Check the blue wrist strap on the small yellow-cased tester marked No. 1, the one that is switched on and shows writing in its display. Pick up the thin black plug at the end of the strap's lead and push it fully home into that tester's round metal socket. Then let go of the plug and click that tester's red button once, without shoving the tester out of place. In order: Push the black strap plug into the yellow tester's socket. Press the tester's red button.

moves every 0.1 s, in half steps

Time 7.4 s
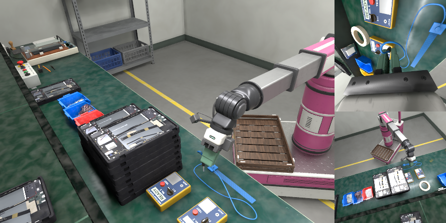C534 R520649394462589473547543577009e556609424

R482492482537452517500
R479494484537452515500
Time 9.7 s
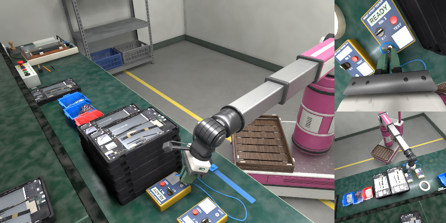C534 R503665393459591493483500598009e541622413

R500498502
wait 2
R500504502
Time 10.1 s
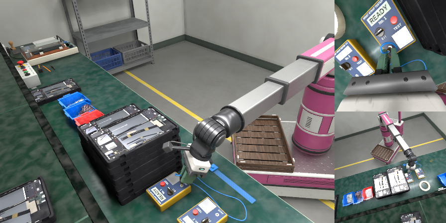C534 R502665393459591493483500598009e541622413

R500512502
R500516502
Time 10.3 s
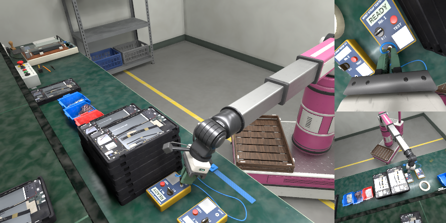C534 R502667393459591493483500598009e541624413

R500516502
R500514502
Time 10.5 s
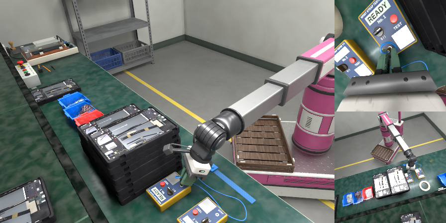C534 R503668393458591493483500598009e541625413

R500514500
hold
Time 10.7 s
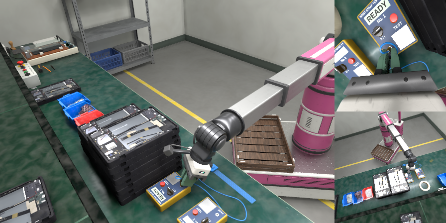C534 R503669393458590493483500598009e542626413

hold
R500504502
R500500502500498496514
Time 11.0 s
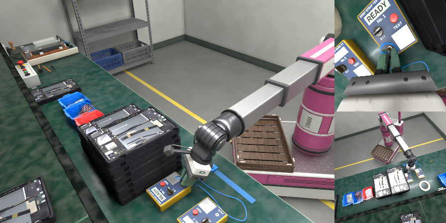C534 R503669393458590493483500598009e542626413

hold
R500498502500500498500
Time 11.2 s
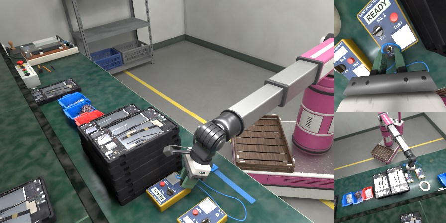C534 R503669393459591493482500598023e541626413

hold
hold
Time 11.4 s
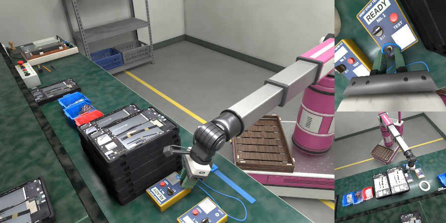C534 R503669393459591493482500598023e541626413

hold
R500478502
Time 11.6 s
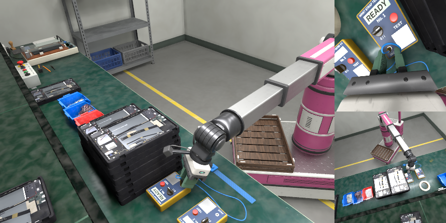C534 R503669393459591493482500598023e541626413

R498460502
R486440501
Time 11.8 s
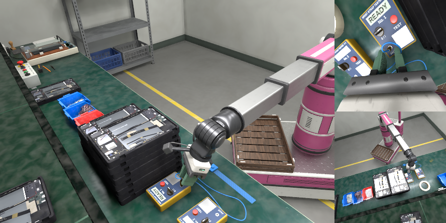C534 R502665393459591493482500598023e541622413

R472432499502500500500
R456440500512496503500
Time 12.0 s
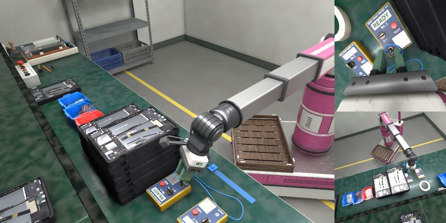C534 R500658393459591493482499598023e538616413

R444460503526492504477
R442482503534488505500
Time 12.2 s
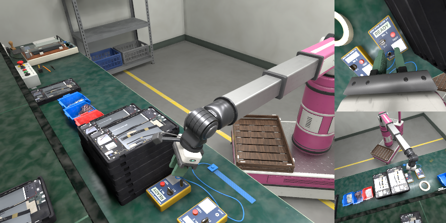C534 R494654393458591500479490597023e533612409

R443498505539486508500
R449514505541488508500
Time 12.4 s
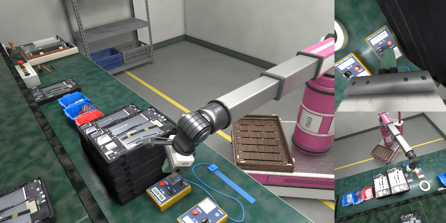C534 R488654394456589511474476594000e528612405

R453526504540490506500
R464538503534492503500
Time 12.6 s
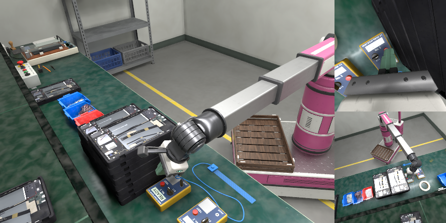C534 R483657394453586522471461588000e524617400

R476542504524494502500
R488536503512496501500
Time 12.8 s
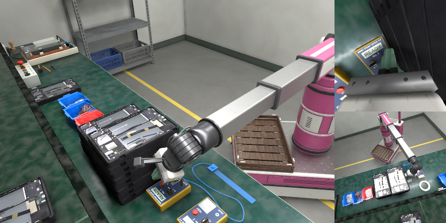C534 R480662394452583530470453583000e522622396

R496524502
R500508502
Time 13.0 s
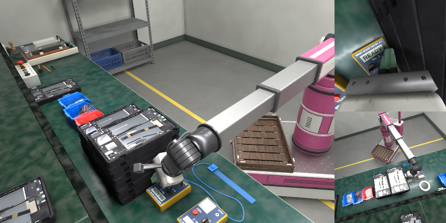C534 R479665394452582531469451582000e521626396

hold
hold
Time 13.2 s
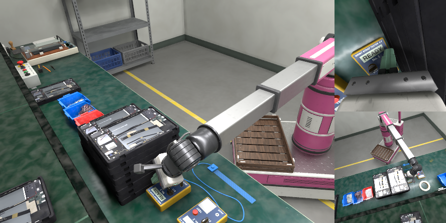C534 R479665394452582531469452582000e521626396

hold
R500504500
R500510500
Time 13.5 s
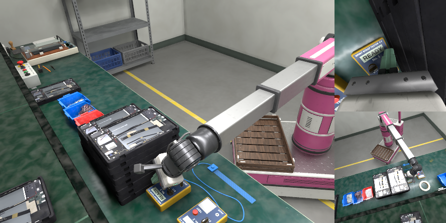C534 R479666394452582531469452582000e521626396

R498514500
R500512502
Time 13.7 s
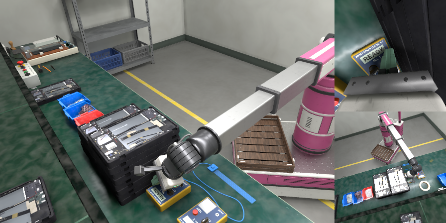C534 R479667394452582531469452582000e521628396

R500506502
R500502502
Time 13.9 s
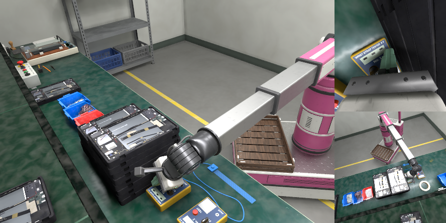C534 R479668394452582531469452582000e521629396

hold
hold
R502480502
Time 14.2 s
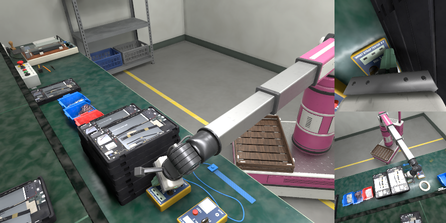C534 R479668394452582531469452582000e521629396

R506456503
R516428501
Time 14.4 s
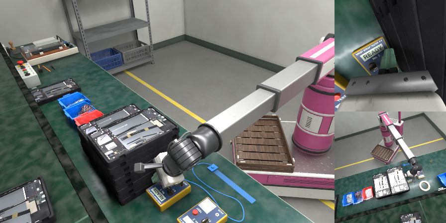C534 R480662394452582531469452582000e522625396

R528410501
R544408500
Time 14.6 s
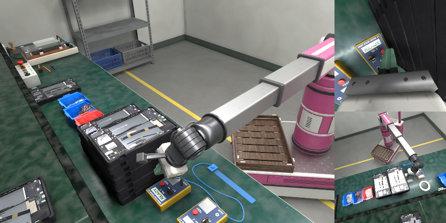C534 R484652394452582530469452582000e524616396

R556416501500500500540
R560432501500500500540
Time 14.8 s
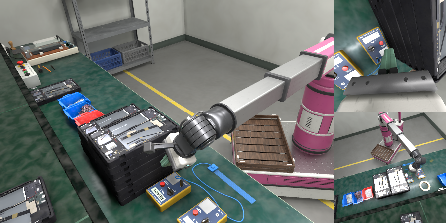C534 R490644394452582530469452582003e530608396

R554444501500500500540
R540464500500502500540
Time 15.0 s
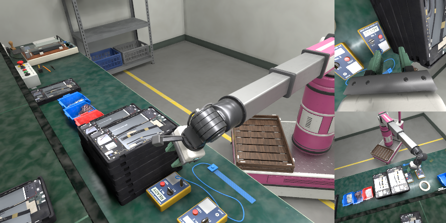C534 R496639393452582530469452582055e536603396

R526478500500502500520
R512488501500500500500
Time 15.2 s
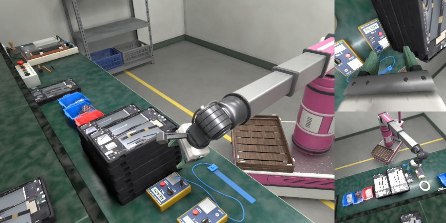C534 R498637393452582531470452582060e539601396

hold
hold
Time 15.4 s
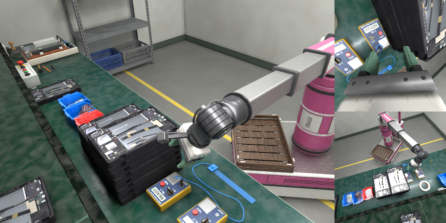C534 R498637393452582531469452582060e539601396

hold
hold
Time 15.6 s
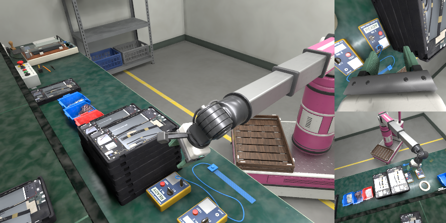C534 R498637393452582531469452582060e539601396

hold
hold
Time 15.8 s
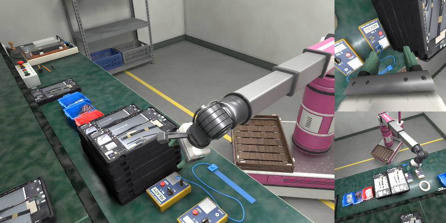C534 R498637393452582531469452582060e539601396

hold
hold
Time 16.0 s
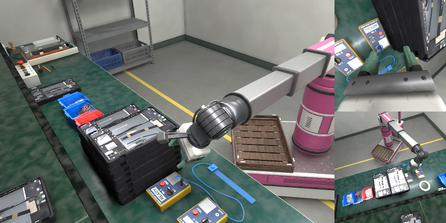C534 R498637393452582531469452582060e539601396

done
